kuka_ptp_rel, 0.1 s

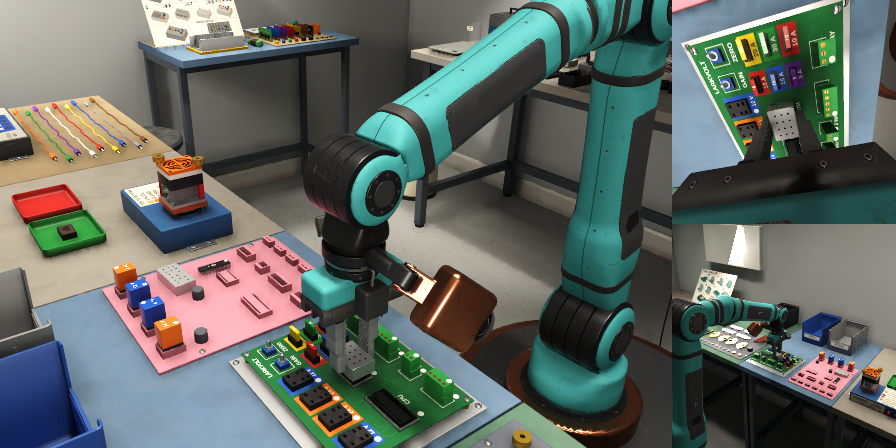R joints -20 1 109 0 70 -86, 617 199 42, 0 0 -100, -96 -26 0, 32. Camera 838 751 512, -31 -84 -45, -94 34 0

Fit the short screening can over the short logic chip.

PTP_REL {A1 -0.02, A2 0.05, A3 0.26, A4 0.00, A5 -0.31, A6 0.02}
GRIP(1.4)
